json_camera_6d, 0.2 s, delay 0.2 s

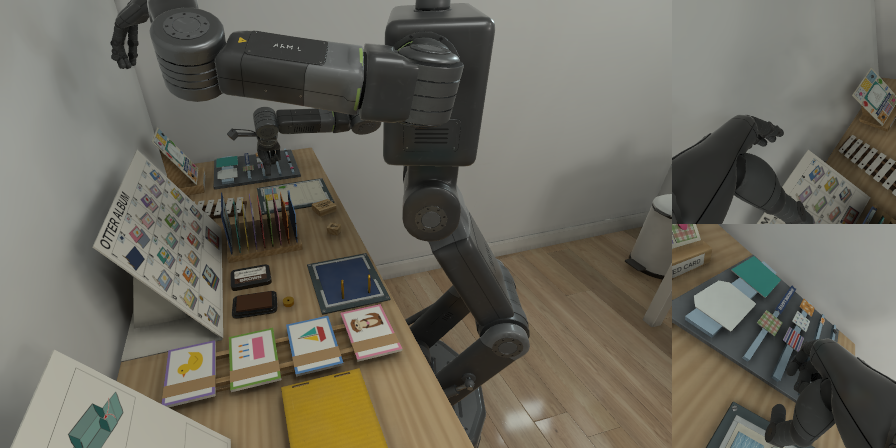R -234 -172 1364, 7 88 48, -24 -45 86, 25, tips 17 19 107, 16 74 108, 6 44 74, -10 40 66, -21 39 60. L -385 -346 851, 4 81 58, 98 8 -19, 96, tips 15 12 123, 21 -106 124, 4 -106 125, -13 -107 122, -28 -104 102. Base. Camera 1419, -5 -84 -54
{"right": {"position": [-0.234, -0.172, 1.364], "rotation": [-0.969, 0.171, -0.178, -0.238, -0.451, 0.860], "gripper": 0.025, "thumb": [0.017, 0.019, 0.107], "index": [0.016, 0.074, 0.108], "middle": [0.006, 0.044, 0.074], "ring": [-0.010, 0.040, 0.066], "little": [-0.021, 0.039, 0.060]}, "left": {"position": [-0.385, -0.346, 0.851], "rotation": [0.201, -0.581, 0.789, 0.979, 0.082, -0.189], "gripper": 0.096, "thumb": [0.015, 0.012, 0.123], "index": [0.021, -0.106, 0.124], "middle": [0.004, -0.106, 0.125], "ring": [-0.013, -0.107, 0.122], "little": [-0.028, -0.104, 0.102]}, "base": [0.000, 0.000, 0.000]}

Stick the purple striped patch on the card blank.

{"right": {"position": [-0.255, -0.220, 1.439], "rotation": [-0.969, 0.169, -0.179, -0.241, -0.507, 0.827], "gripper": 0.025, "thumb": [0.017, 0.019, 0.107], "index": [0.016, 0.074, 0.108], "middle": [0.006, 0.044, 0.073], "ring": [-0.010, 0.040, 0.066], "little": [-0.021, 0.039, 0.060]}, "left": {"position": [-0.386, -0.346, 0.852], "rotation": [0.201, -0.581, 0.789, 0.979, 0.082, -0.189], "gripper": 0.096, "thumb": [0.015, 0.012, 0.123], "index": [0.021, -0.106, 0.124], "middle": [0.004, -0.106, 0.125], "ring": [-0.013, -0.107, 0.122], "little": [-0.028, -0.104, 0.102]}, "base": [0.000, 0.000, 0.000]}
